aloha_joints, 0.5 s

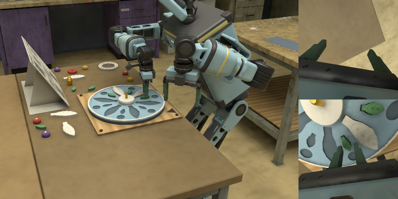R joints 118 7 -90 108 89 -91 -66, 372 46 65, 0 -1 -100, -23 -97 1, 29. L joints 156 78 -103 98 -79 112 -115, 422 496 243, 0 0 -100, -69 72 0, 110. Torso joints 385. Base. Camera 1000 1500 835, -36 -81 -46, -92 40 1
[2.724, 1.364, -1.798, 1.717, -1.376, 1.961, -2.002, 1.00, 2.053, 0.116, -1.563, 1.881, 1.558, -1.586, -1.148, 0.26, 0.385, 0.000, 0.000, 0.000]

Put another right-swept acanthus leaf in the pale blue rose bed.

[2.726, 1.364, -1.797, 1.717, -1.375, 1.964, -2.002, 1.00, 2.096, 0.436, -1.527, 2.145, 1.617, -1.608, -0.797, 0.56, 0.384, 0.000, 0.000, 0.000]
